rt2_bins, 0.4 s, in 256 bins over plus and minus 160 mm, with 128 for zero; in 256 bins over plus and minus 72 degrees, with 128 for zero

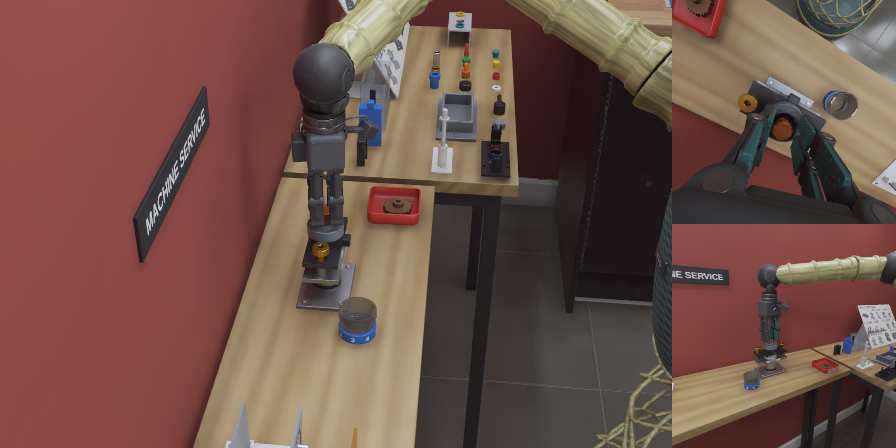R 719 -29 161, 0 -2 -100, -17 99 -2, 32. Camera 585 1256 1002, 8 -83 -56, -100 -9 -1

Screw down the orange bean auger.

0 129 127 128 129 127 46 215
